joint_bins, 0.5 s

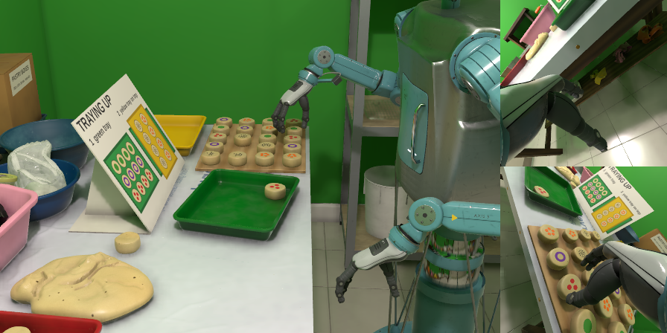R joints -11 38 30 123 63 -80 -23, 373 -399 855, 1 1 -100, 90 44 1, 64, tips 15 7 125, 21 86 125, 4 86 125. L joints -31 28 -14 129 -9 -52 36, 275 240 695, 0 0 -100, -100 0 0, 96, tips 15 12 123, 21 -106 124, 4 -106 125. Torso joints 276. Base. Camera 560 1309 1449, -3 -92 -39, -100 4 -1

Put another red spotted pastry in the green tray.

125 125 127 122 127 134 120 170 128 128 128 128 128 128 128 128 128 128 128 128 128 128 128 128 255 128 128 128 128 128 128 128 128 128 128 128 128 128
